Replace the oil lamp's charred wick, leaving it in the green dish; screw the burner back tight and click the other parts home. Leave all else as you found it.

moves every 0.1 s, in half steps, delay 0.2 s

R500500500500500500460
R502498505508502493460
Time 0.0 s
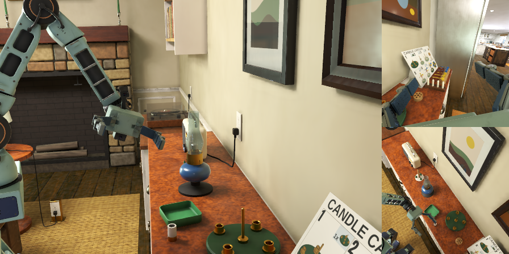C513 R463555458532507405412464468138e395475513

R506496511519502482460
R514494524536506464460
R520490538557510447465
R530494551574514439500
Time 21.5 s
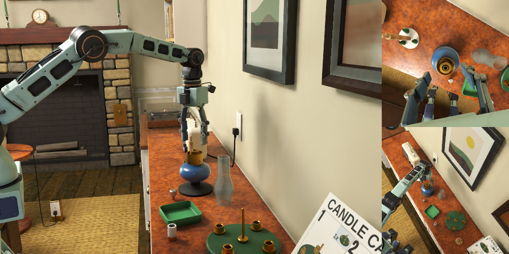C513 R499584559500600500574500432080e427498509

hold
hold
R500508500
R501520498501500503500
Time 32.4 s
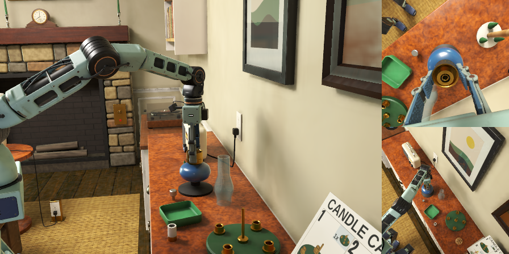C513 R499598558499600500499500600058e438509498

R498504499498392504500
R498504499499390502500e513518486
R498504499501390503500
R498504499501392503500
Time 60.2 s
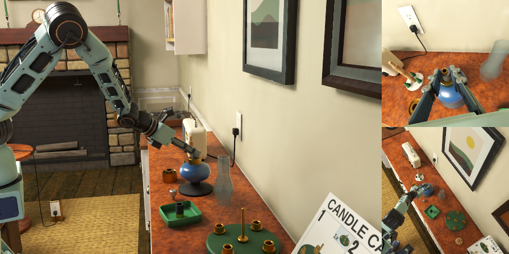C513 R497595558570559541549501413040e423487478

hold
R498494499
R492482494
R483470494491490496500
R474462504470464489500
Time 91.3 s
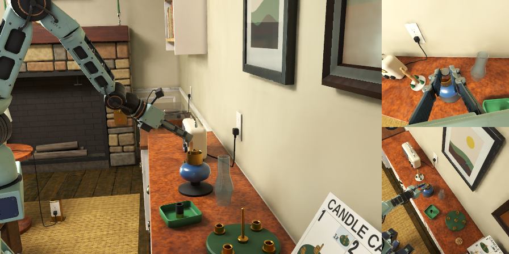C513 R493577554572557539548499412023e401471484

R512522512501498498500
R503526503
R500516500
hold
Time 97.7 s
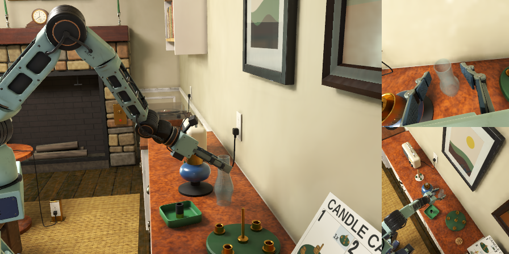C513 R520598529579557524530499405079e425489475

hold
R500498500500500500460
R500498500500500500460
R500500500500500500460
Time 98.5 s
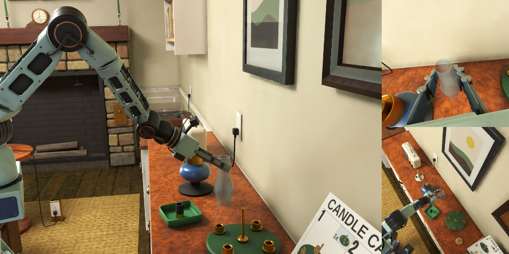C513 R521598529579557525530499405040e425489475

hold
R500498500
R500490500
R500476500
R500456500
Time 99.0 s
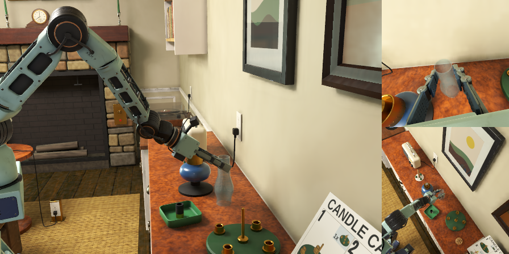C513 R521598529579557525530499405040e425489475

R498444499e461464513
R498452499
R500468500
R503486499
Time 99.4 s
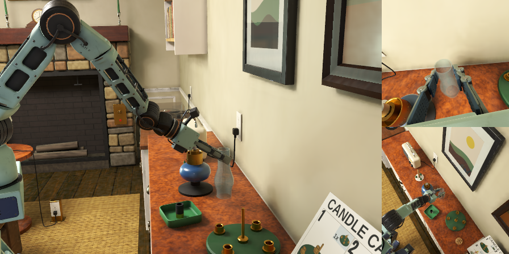C513 R520589529579557525531499405040e418482477

R500494500
hold
hold
R499486502
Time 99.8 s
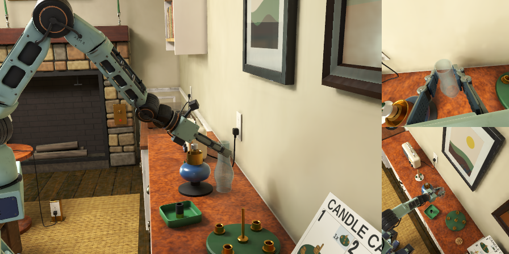C513 R520586529579557525530499405040e416481478

R498468504500498500500
R493442510500496500500
R487422518501494498500
R478412530501490498500
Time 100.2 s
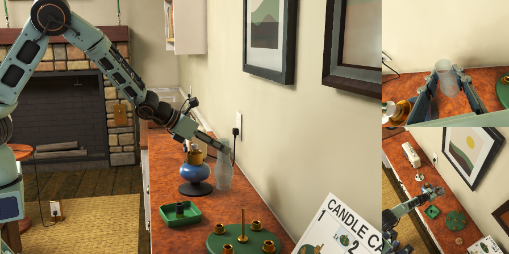C513 R520581530578557525531499405040e412477478

R471412540501488498500
R465414548501488498500
R458422555499488497500
R452428557499488497500
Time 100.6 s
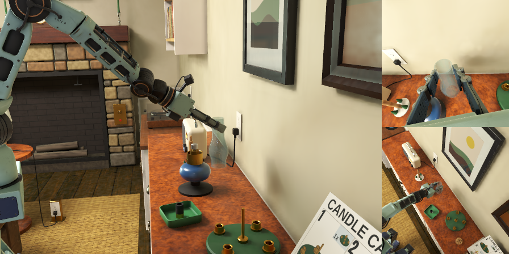C513 R515562537577556531538500408040e397469481

R448436562501488498500
R447454559501490498500
R449476556500492500500
R461504542500494500500
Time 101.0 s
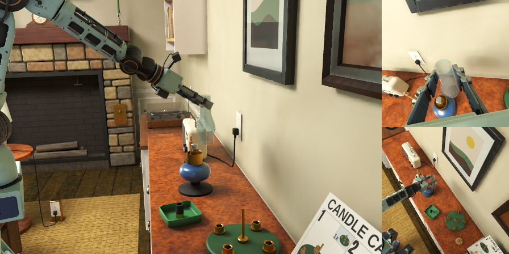C513 R504548550574555538547499412040e383465486

R479530523
R494542508
R498544504500498500500
R499538502
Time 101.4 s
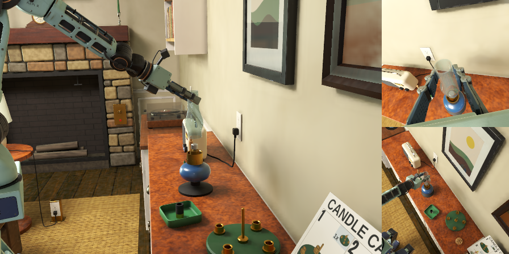C513 R497550557573555540549498413040e384465487

R500530500
R500516500
hold
hold
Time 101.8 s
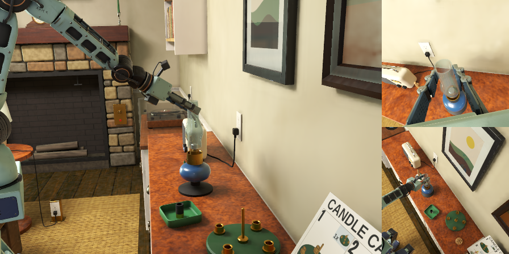C513 R497558557573555541550498413040e389466486

hold
hold
R498500499
hold
R498504499
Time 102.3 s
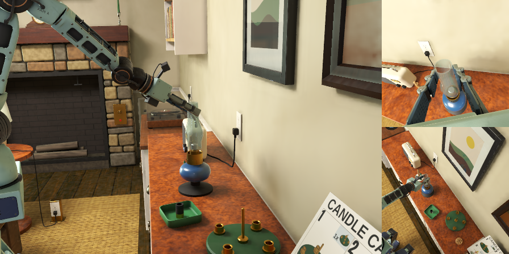C513 R496558557573555541550498413040e389466486

R498510499
R500512500
R500510500
R500508500
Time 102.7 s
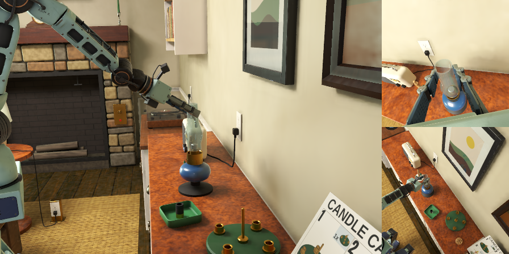C513 R496560557573555541550498413040e390467486

R500510500
R500510500
R500510500
R498510499
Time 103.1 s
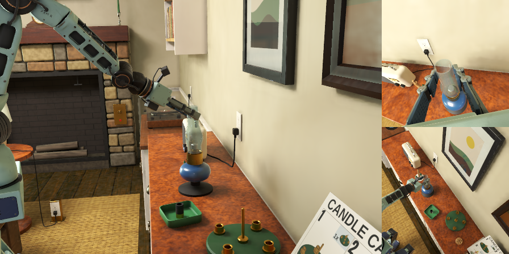C513 R496562557573555541550498413040e392468486

R498510499
R501510498
R501510498
R500510500
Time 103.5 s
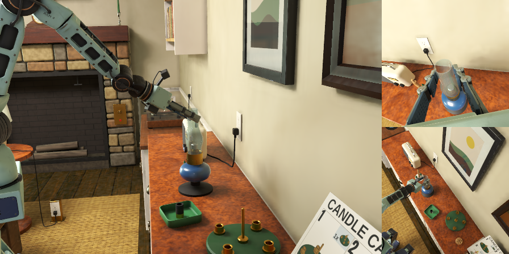C513 R496564557573555541550499413040e394468486

R498510499
R498508499
R499510497
R501514498
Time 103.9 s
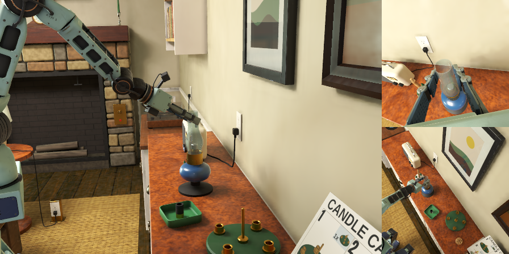C513 R496566557573554541550499413040e395469486

R500518500
R500522500
R498526499
hold
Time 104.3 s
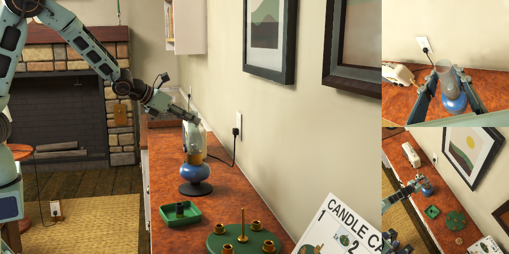C513 R496566557574553541550499413040e397469485

hold
R502500501500500500500
hold
hold
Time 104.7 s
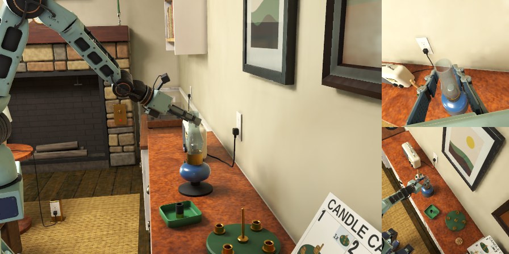C513 R497566558574553542550499413040e397470485

hold
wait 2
R500502500500500500517
hold
hold
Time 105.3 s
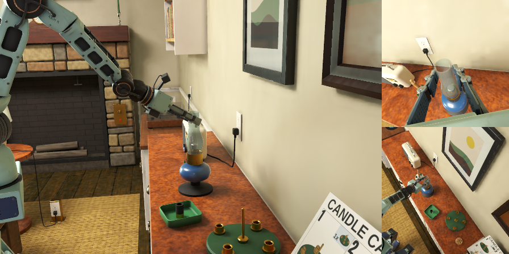C513 R497566558574553542550499413040e397470485

hold
hold
R493490497
R483478490
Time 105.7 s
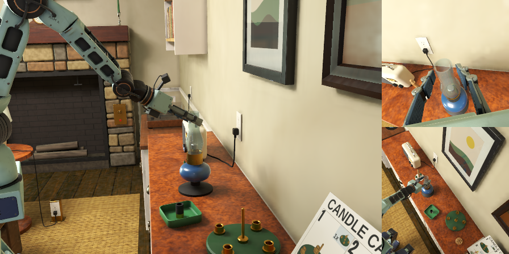C513 R497567558574553542550499413057e397470485

R464458482
R452440474500500500522
R456446476
R470466484
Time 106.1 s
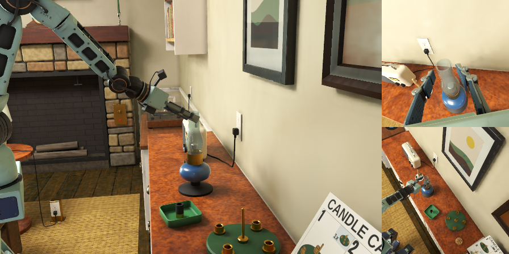C513 R492560555574553542550499413057e384465483

R488484492
hold
hold
hold
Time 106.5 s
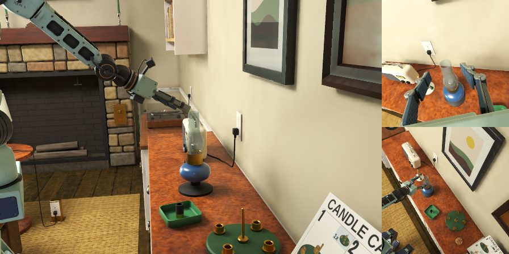C513 R486553552574553542550499413079e376463483

R500500500
hold
hold
hold
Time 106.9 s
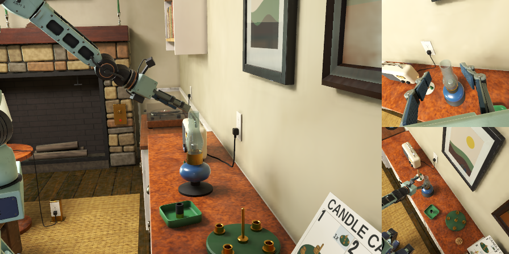C513 R486553552574553542550499413079e376463483

hold
hold
hold
hold
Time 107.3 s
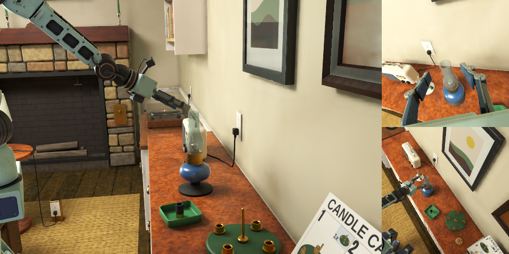C513 R486553552574553542550499413079e376463483

hold
hold
hold
hold
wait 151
done
